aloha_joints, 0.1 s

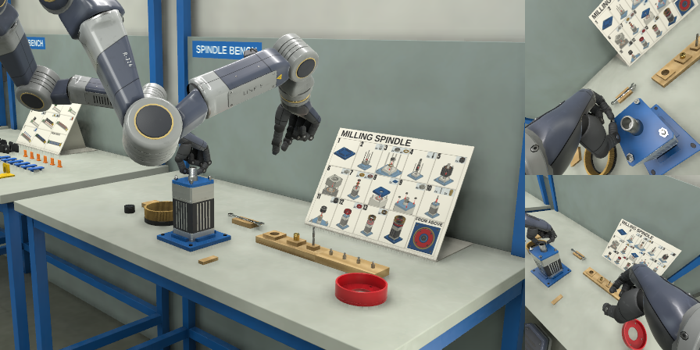R joints 77 40 -55 88 68 -84 -21, 464 -350 1153, -8 33 -94, 96 26 1, 12, tips 15 28 125, 15 66 125, 6 44 74, -10 40 66, -21 39 60. L joints 24 42 -85 76 12 -59 57, 542 34 1012, 1 0 -100, -99 11 -1, 0, tips 17 -36 105, 18 -56 108, 7 -44 64, -10 -41 57, -21 -41 52. Torso joints 843. Base. Camera -478 -1222 1382, 70 68 -22, 70 -71 1
[0.417, 0.741, -1.478, 1.323, 0.207, -1.028, 0.987, 0.00, 0.017, -0.036, 0.105, 0.018, -0.056, 0.108, 0.007, -0.044, 0.064, -0.010, -0.041, 0.057, -0.021, -0.041, 0.052, 1.350, 0.697, -0.968, 1.537, 1.182, -1.469, -0.361, 0.12, 0.015, 0.028, 0.125, 0.015, 0.066, 0.125, 0.006, 0.044, 0.074, -0.010, 0.040, 0.066, -0.021, 0.039, 0.060, 0.843, 0.000, 0.000, 0.000]

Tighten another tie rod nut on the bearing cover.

[0.512, 0.861, -1.614, 1.290, 0.580, -0.763, 0.501, 0.00, 0.021, -0.047, 0.099, 0.020, -0.045, 0.101, 0.007, -0.045, 0.062, -0.011, -0.042, 0.056, -0.021, -0.041, 0.052, 1.349, 0.698, -0.968, 1.533, 1.182, -1.468, -0.363, 0.12, 0.015, 0.028, 0.125, 0.015, 0.066, 0.125, 0.006, 0.044, 0.075, -0.010, 0.040, 0.066, -0.021, 0.039, 0.059, 0.843, 0.000, 0.000, 0.000]
